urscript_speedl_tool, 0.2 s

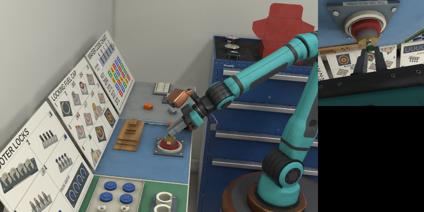R 87 750 1432, -76 64 -12, 16 0 -99, 17. Camera 1627, 2 41 91, 100 -5 0

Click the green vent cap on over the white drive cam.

speedl(in_tool([0.006, 0.000, 0.004, -0.02, 0.00, -0.02]), a=5)
rq_move(237)
